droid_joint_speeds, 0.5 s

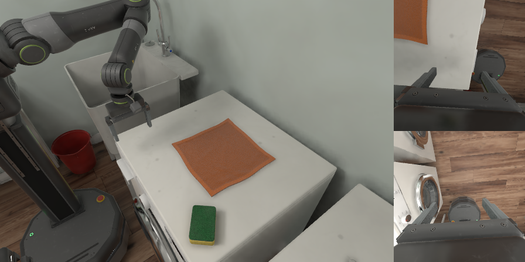R joints 56 -18 62 -5 -116 24, 600 27 100, 0 0 -100, 0 -100 0, 110. L joints -24 95 136 77 -70 44, 281 413 97, 0 0 -100, 0 -100 0, 110. Torso joints 732. Camera 917 279 627, -63 39 -67, 56 83 -5

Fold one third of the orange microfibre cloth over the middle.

[0.00, 0.00, 0.00, 0.00, 0.00, 0.00, 0.00, -0.12, 0.11, -0.11, -0.03, 0.27, -0.09, 0.36, 0.000]
